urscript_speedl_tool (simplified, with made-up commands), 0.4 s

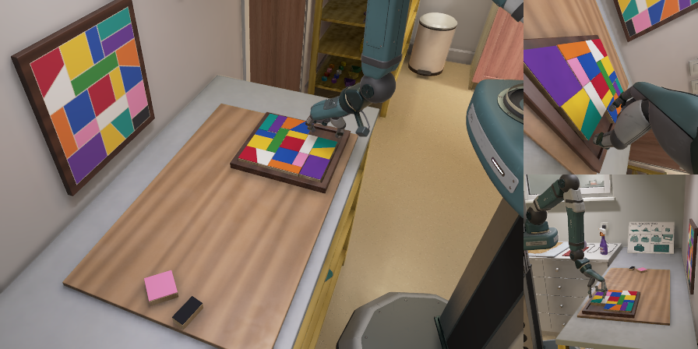R 171 673 932, 14 92 36, -94 0 35, 35, tips 15 13 125, 15 82 125, 6 44 74. Base. Camera 746, 0 66 75, 100 0 0

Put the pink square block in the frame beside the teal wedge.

speedl(in_tool([0.216, 0.081, -0.102, -0.15, 0.11, -0.41]), a=5)
rq_move(144)
set_thumb([0.000, 0.000, 0.000])
set_index([0.000, 0.000, 0.000])
set_middle([0.000, 0.000, 0.000])
set_base([0.000, 0.000, 0.000])
